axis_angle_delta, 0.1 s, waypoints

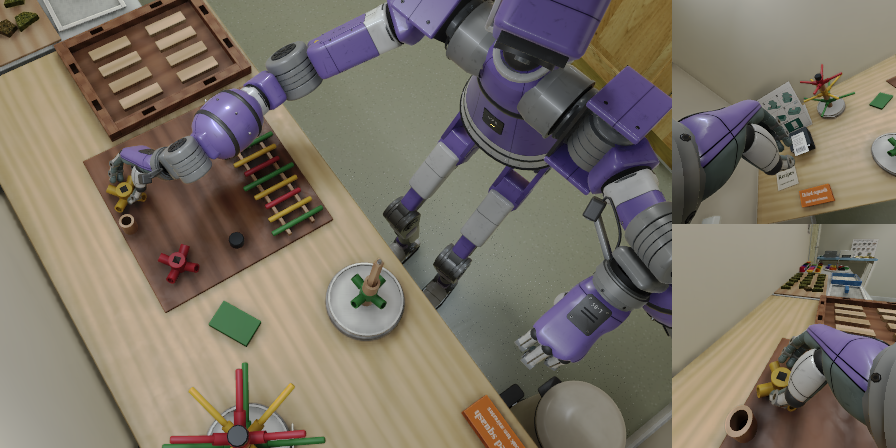R 663 -451 47, 54 -7 -84, -14 -99 0, 46, tips 15 16 124, 24 77 125, 6 77 125, -10 40 66. L 451 318 449, 0 0 -100, -100 0 0, 14, tips 15 -32 124, 23 -61 125, 6 -61 125, -10 -40 66. Base. Camera 817 237 1266, -32 -25 -92, -72 69 6

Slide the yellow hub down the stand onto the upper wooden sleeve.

right position: 0.0 0.0 -0.9; rotation: -0.66 -0.29 -0.69 0.1; gripper: 4.6; thumb: 0.0 -0.1 0.0; middle: 0.0 0.0 0.0; ring: 0.0 0.0 0.0
left position: 0.0 0.0 -0.1; rotation: 0.99 -0.09 -0.12 0.1; gripper: 1.4; thumb: 0.0 0.0 0.0; index: 0.0 0.0 0.0; middle: 0.0 0.0 0.0; ring: 0.0 0.0 0.0
base: 0.0 0.0 0.0
